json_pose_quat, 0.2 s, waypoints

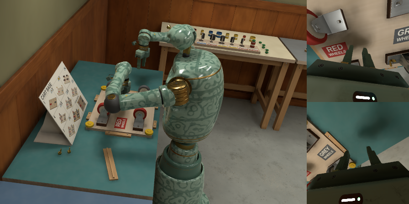R 392 -347 157, 1 0 -100, -30 -96 0, 52. L 405 53 94, -1 0 -100, -32 -95 1, 28. Base. Camera -9 1641 1073, 12 -85 -50, -97 -21 12
{"right": {"position": [0.392, -0.347, 0.157], "rotation": [0.002, -0.989, 0.150, -0.004], "gripper": 0.052}, "left": {"position": [0.405, 0.053, 0.094], "rotation": [0.002, 0.987, -0.162, -0.005], "gripper": 0.028}, "base": [0.000, 0.000, 0.000]}

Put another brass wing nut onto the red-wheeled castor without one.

{"left": {"position": [0.400, 0.094, 0.091], "rotation": [0.003, 0.998, -0.059, -0.005]}}
